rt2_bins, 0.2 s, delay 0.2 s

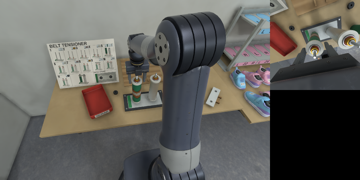R 503 63 204, 0 -1 -100, 1 -100 1, 66. Base. Head -8 51. Camera 16 143 729, 62 -9 -78, -14 -99 0

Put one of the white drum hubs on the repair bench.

0 128 128 132 128 128 128 147 128 128 128 128 128
